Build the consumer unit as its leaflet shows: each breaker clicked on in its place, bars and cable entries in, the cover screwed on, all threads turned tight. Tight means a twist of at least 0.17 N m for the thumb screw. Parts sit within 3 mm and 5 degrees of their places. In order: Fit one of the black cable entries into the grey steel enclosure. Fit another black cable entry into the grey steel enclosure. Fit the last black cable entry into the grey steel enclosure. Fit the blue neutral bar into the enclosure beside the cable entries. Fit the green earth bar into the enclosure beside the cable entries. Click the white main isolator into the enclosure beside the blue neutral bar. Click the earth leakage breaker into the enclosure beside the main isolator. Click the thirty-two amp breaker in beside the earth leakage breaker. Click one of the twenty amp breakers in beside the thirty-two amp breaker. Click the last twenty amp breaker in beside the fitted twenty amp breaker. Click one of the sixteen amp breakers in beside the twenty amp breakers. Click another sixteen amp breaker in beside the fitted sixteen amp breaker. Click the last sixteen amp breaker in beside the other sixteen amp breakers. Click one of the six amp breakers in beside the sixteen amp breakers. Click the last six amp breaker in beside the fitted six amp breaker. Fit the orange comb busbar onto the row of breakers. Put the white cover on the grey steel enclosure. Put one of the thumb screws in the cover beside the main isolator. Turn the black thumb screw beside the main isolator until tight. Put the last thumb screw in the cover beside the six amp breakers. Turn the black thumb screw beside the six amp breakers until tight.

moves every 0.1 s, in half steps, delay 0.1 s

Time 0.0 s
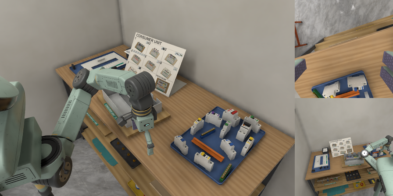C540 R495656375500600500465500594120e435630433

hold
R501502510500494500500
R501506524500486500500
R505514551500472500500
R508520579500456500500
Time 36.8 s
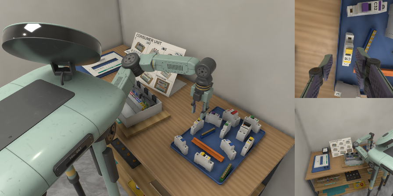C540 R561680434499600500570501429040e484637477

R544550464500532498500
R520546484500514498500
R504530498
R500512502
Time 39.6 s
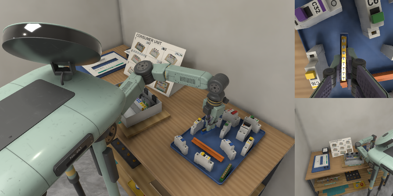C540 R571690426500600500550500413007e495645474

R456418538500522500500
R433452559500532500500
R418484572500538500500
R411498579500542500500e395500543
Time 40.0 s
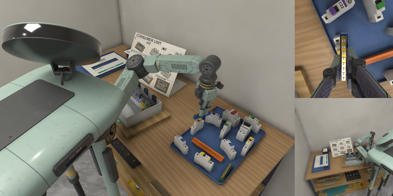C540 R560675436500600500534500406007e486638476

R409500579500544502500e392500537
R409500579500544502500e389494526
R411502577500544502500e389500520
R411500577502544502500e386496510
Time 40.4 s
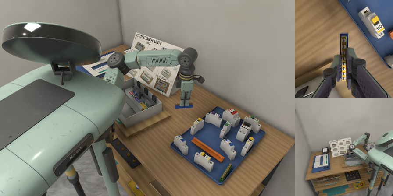C540 R540675453500600500501500400007e462639485

R411500577500542502500e391500503
R409498579500542502500e390498494
R409500579500544500500e393502489
R409500579502544500500e398494479
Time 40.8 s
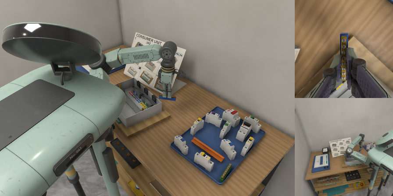C540 R521675470500600500469500405007e438639486

R411498577502544502500e408500476
R413498577500544502500e418500473
R411498579500544502500e419492465
R411498577500544500500e427496466
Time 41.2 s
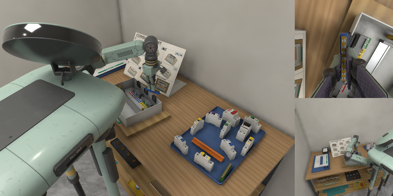C540 R501675487500600500440500420007e417639481

R416502574502542500500e437498467
R425522566502538502500e445502470
R438540554500532502500e461520484
R462544534500520500500
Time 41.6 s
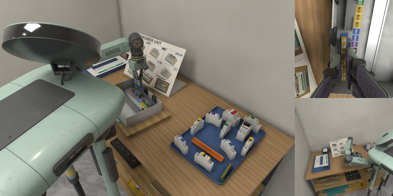C540 R483678502500600500419500441007e402639474

R487538513
R498522502502500502500
hold
hold
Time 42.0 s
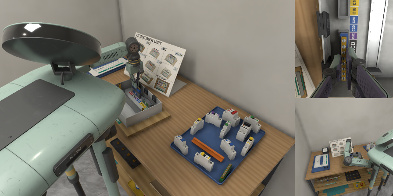C540 R480685505500600500416500446007e398644473

hold
R502504498
R502512500500500498500
R500514502
R496512502
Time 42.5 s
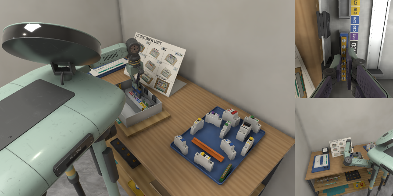C540 R480686506500600500416500446007e398645473

R498510500
R500512498
R500520498
R500528500
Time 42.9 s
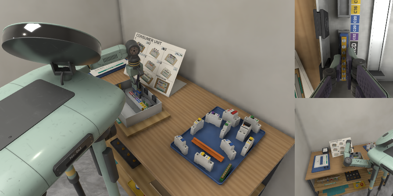C540 R480688506501600501416501446007e397646473

R500530500
R500526500
R500514500
R500500500
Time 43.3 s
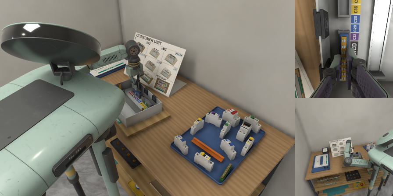C540 R480688506501600501416501446007e397646473

R500498500
hold
hold
R500498500500500500511
hold
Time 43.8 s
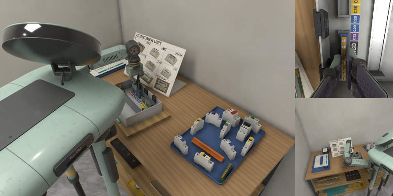C540 R480688506500600500416501446007e397646473

hold
hold
hold
hold
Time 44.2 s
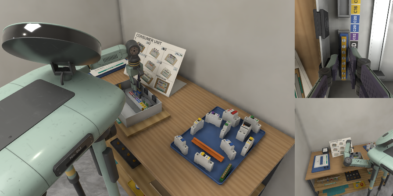C540 R480688506500600501416501446018e397646473

R500492500
R500476500
R509458487500504502500
R526446465498510502500
R545456440500516500522
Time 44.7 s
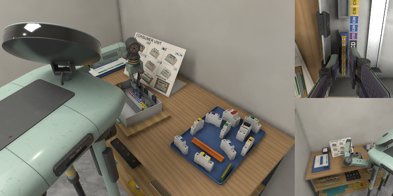C540 R480683505500600500415500447018e398643473

R559482420500522500500
R570500405500526500500
R573504401498528500500
R571504403498528500500
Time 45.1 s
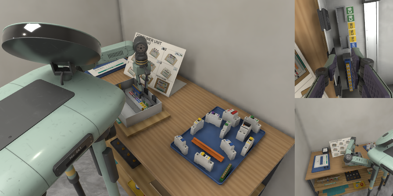C540 R493678488500600501408500461029e406638476

R571506403498526500500
R573506401500528500500
R573504399498528498500e583478517
R573504401498526498500e589476511
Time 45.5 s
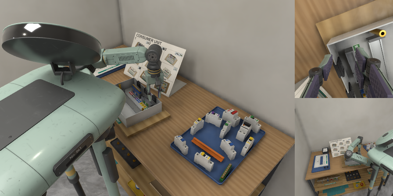C540 R508679467499600501402499481040e421635481

R573504401498528500500e600478509
R573504401498528500500e615504514
R575504401498528498500e626516511
R575506401498528498500e623506497
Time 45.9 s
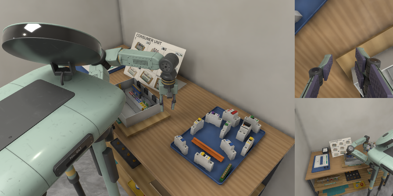C540 R524679445499600500400499501040e443631483

R570506405500526500500
R571504401500528500500e620498472
R575504401498528498500e628522469
R573504403498526498500e621522460
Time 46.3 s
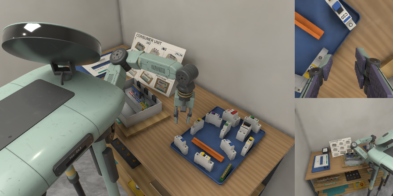C540 R540680423499600501403499523040e471631480

R573504403498526498500
R573504401500528498500
R573504403500528498500
R573504403500528498500
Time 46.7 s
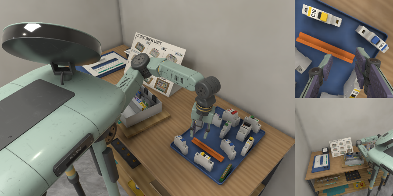C540 R555681402499600500409499542040e496634468

R572504405498526498500
R570512407498526498500
R565524414500526498500
R549532439500518498500
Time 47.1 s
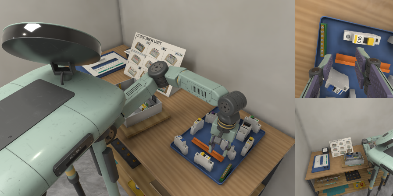C540 R571683380499600500420499560040e515635450

R525538468498508498500
R509530495498502498500
R504514502
hold
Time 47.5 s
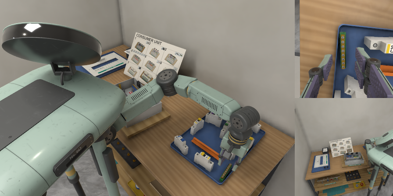C540 R577690371499600500425500566040e522639442

hold
hold
hold
R500508500500500500478
R500520502
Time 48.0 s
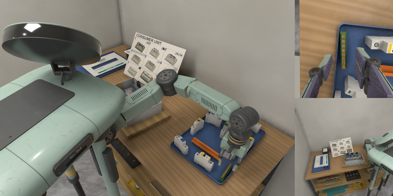C540 R577690372500600500425500566040e522640442

R500536502500502500500
R502544502500504500500
R502536500
R500524500
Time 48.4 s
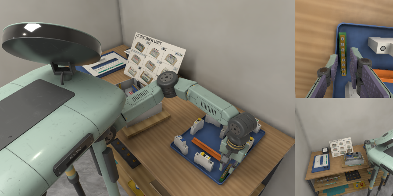C540 R578698372500600500426500568018e522643443

R500512500
hold
hold
R500500500500500500489
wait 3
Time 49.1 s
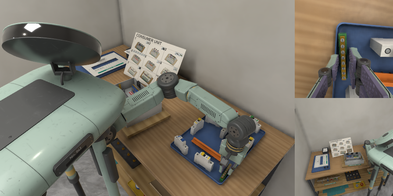C540 R578700372500600500426500568018e523644444

hold
hold
hold
hold
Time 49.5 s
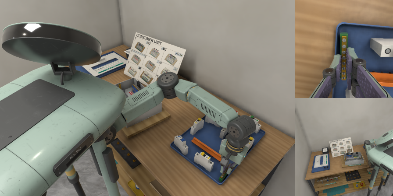C540 R578700372500600500426500568008e523644444

hold
hold
R500482500
R498460502
R491428511
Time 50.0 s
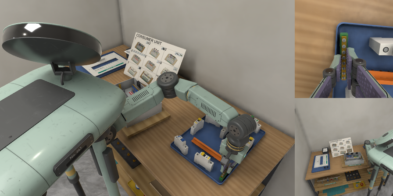C540 R578698372500600500426500568008e523644443

R481406526500496500500
R460414552500482500500
R442440576500470500500
R432466593500464502500
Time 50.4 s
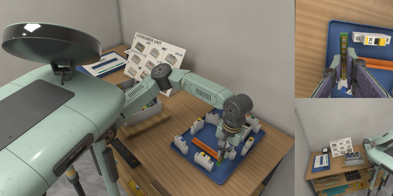C540 R571680380500600500421500561008e517635448

R425484599500462502500
R423494602502464502500
R423496602502464502500
R425496599500464502500
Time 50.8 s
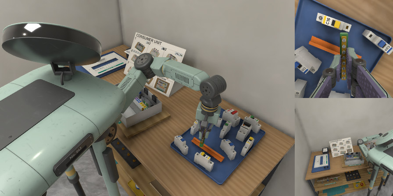C540 R555676402501600500407500538008e498631466

R423494600500464502500
R423494600500466502500
R425496601500464502500
R423496602500464502500
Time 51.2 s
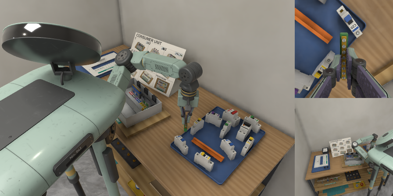C540 R539675423501600500401501512008e474632479

R423496604500464502500
R423496602502464502500
R425494601502466502500
R425494601500466500500
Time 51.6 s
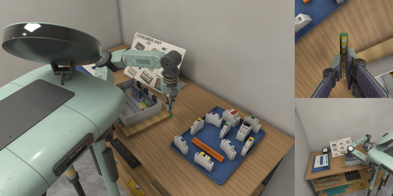C540 R522674446500600500401500485008e447635485

R425496601500464500500e389510486
R425496603502464502500e389484468
R425500599502466502500e401488465
R432526589500468502500e418514475
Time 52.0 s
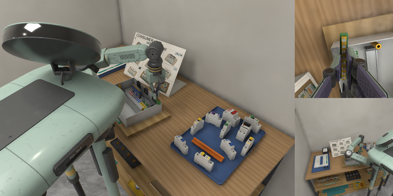C540 R506673468500600500408500460008e423637482

R446552571500474500500
R469556543502486500500
R488544515
R500526502
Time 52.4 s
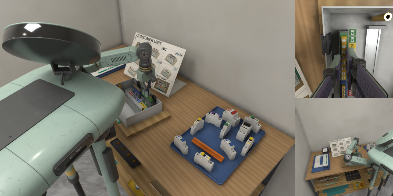C540 R496682480500600500416500446008e408642478

hold
hold
hold
R500504500500498500500
R500510502
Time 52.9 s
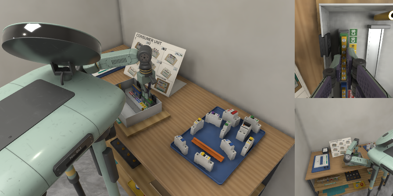C540 R496684480500600500416500446008e408644479

R498512502
R496512502
R498510500
R500512500
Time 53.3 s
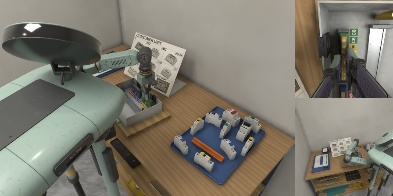C540 R496687480500600500416500446008e407645479

R500520500
R500526500
R500526500
R500522500
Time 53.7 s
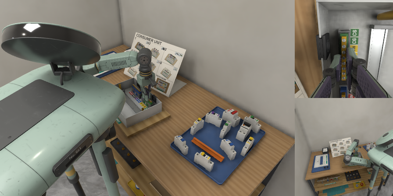C540 R496688480501600501416501446008e407646479

R500508500
R500496500
R498494500
hold
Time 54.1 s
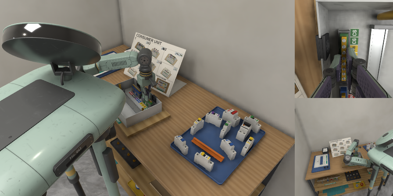C540 R496689480500600500416500446008e407646479

hold
R500498500
hold
hold
hold
R500500500
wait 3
R500500500500500500510
hold
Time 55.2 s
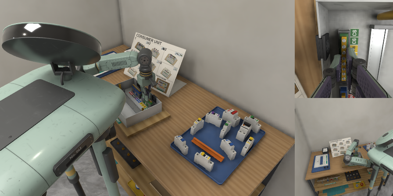C540 R496689480500600500416500446008e407646479

hold
hold
R500496500
R500478500
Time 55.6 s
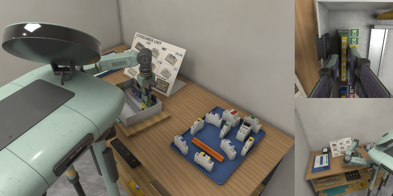C540 R496689480500600500416500446018e407646479

R504460498500498500500
R527446493500488500500
R556446486500478500540
R589468475500466500540
